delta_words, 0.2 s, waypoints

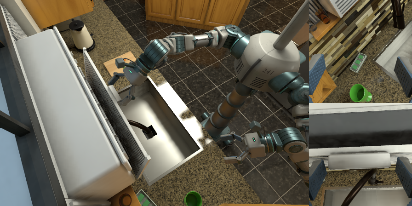R -147 586 358, -70 57 -44, -52 1 85, 96. L 254 678 175, -91 42 -2, 18 43 88, 96. Base. Camera 2096, 0 88 48, 100 0 0

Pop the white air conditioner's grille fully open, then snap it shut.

R right 0 close 28 L right 0 B500500500
